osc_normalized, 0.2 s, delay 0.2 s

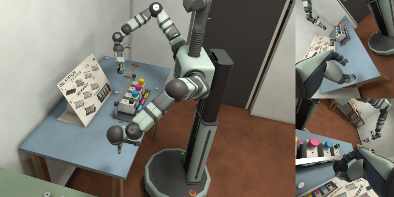R 453 -188 1052, 12 4 -99, -25 97 0, 31, tips 12 19 104, 20 63 105, 6 62 105, -8 36 47. L 454 428 1011, 0 0 -100, 0 100 0, 39, tips 13 -14 105, 20 -65 105, 5 -65 105, -8 -34 56. Base. Camera 449 1207 1864, -11 -80 -59, -99 8 7

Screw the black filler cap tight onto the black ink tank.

[-0.001, 0.010, 0.002, 0.000, 0.000, 0.000, 0.59, 0.000, 0.000, 0.000, 0.000, 0.000, 0.000, 0.000, 0.000, 0.000, 0.000, 0.000, 0.000, -0.002, 0.009, -0.003, -0.004, -0.002, 0.000, 0.05, 0.000, 0.000, 0.000, 0.000, 0.000, 0.000, 0.000, 0.000, 0.000, 0.000, 0.000, 0.000, -0.136, 0.309, -0.001]
